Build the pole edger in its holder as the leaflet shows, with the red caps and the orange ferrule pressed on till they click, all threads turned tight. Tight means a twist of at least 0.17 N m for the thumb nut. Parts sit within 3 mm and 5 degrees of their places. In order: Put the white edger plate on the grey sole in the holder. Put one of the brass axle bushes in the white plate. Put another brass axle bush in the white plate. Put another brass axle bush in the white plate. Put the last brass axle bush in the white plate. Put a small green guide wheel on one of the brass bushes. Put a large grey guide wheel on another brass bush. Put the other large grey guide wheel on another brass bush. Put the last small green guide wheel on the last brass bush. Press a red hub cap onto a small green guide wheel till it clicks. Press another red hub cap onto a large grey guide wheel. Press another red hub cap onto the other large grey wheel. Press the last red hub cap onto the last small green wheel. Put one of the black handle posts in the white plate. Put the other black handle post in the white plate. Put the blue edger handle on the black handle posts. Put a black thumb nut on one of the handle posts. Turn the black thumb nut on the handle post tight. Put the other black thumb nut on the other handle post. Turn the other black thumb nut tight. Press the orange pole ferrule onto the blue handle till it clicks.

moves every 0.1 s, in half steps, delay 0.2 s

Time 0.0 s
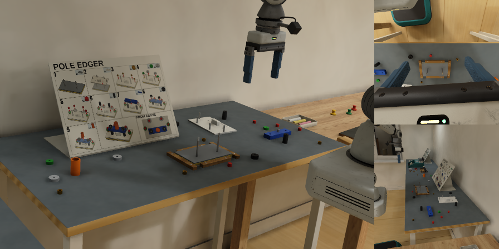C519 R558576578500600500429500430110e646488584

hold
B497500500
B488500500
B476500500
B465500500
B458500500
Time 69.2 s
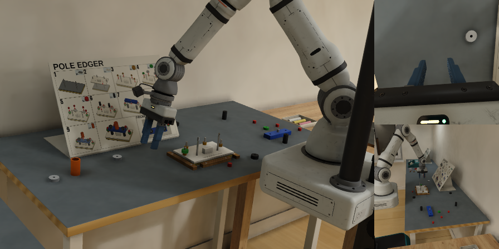C519 R482636590481597484436500577041e555509593

R405498443503500497500
R404498444
R404498444502500499500
R404500444503500497500
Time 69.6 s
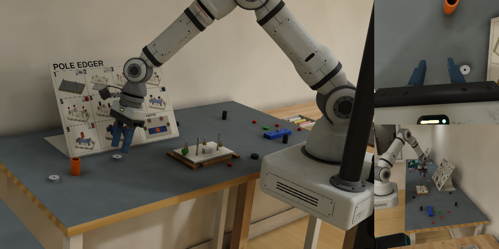C519 R461636579483598486436500577041e544519587

R405500443503500497500
R406500444502500499500
R408502446502500499500
R410508449502500499500
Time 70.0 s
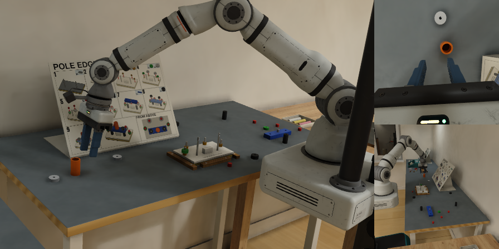C519 R441635567485598488436500577041e533533580

R429524460502500499500
R452538472
R476540486
R491532495
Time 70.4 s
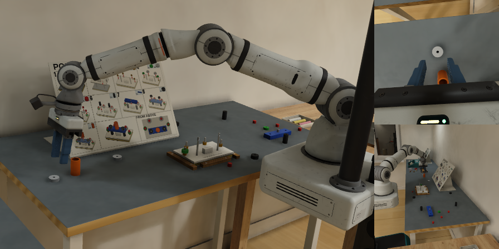C519 R425639558487599490436500577041e522554574

R497516500
hold
hold
hold
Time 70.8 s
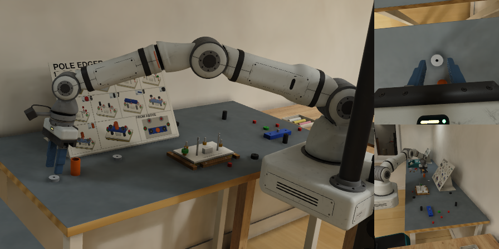C519 R423645556487599489436500577041e519563573

hold
R500514500
R500526500
R500532500
R500526500
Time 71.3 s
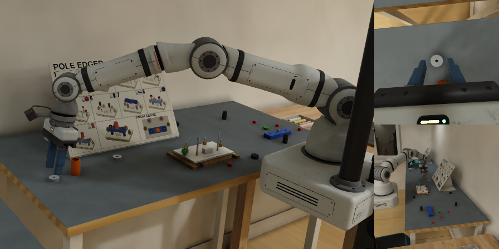C519 R423646557487599489436500577041e519563573

R500518500
R500510500
R500504500
hold
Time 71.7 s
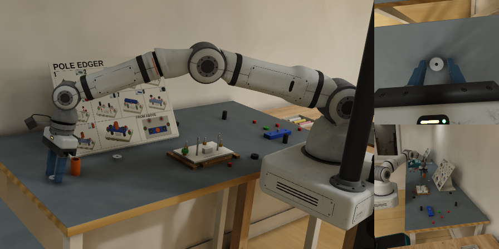C519 R422651557487599489436500577041e519567573

R500500500500500500460
R500500500500500500460
R500498500500500500460
R500498500500500500460
hold
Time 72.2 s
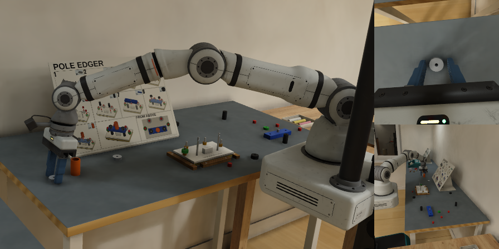C519 R422652557486599489436500577040e518567573

hold
hold
hold
R500486500
R501470502
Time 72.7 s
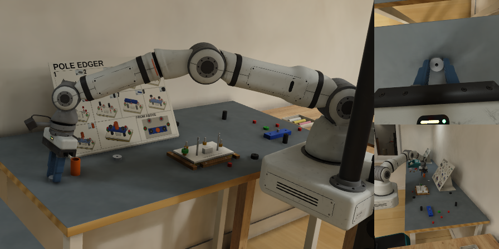C519 R422651557487599489436500577026e518567573

R504444502
R509428505
R525430518
R546446532
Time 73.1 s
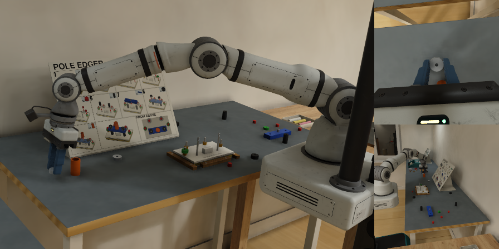C519 R423644557486598489436500577026e519563573

R567470548
R582488560
R590498564
R591500565
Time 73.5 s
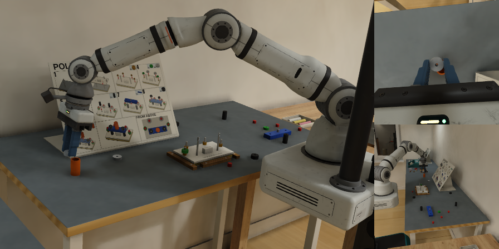C519 R434634564486598489436499577026e526545577

R591500565
R591500565
R591500565
R591500565
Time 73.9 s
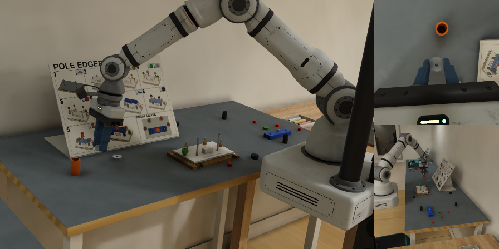C519 R453635578486598489436499577026e536527584

R591500565
R591500565
R591502565
R590502566
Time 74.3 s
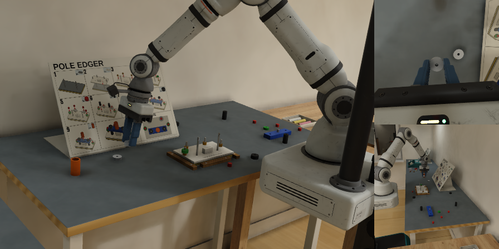C519 R472635592486598489436499577026e546516590

R590500566
R590500564
R590500564
R587502563
